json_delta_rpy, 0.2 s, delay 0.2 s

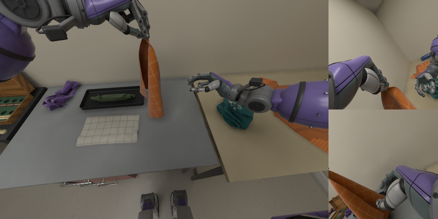R 466 -148 1035, 8 96 -26, 100 -8 0, 26, tips 15 26 124, 23 68 125, 6 67 125, -10 40 66. L 497 17 1211, 27 -59 -76, -33 69 -65, 0, tips 11 -41 124, 21 -45 124, 6 -51 127, -10 -43 55. Base. Head -5 55. Camera 143 -6 1340, 57 -5 -82, -9 -100 0

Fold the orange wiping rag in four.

{"right": {"position": {"x": 1.1, "y": 0.7, "z": 0.8}, "grip": 0.28}, "left": {"position": {"x": -0.7, "y": 0.7, "z": 0.4}, "rotation": {"roll": -0.3, "pitch": -0.2, "yaw": -5.4}}}
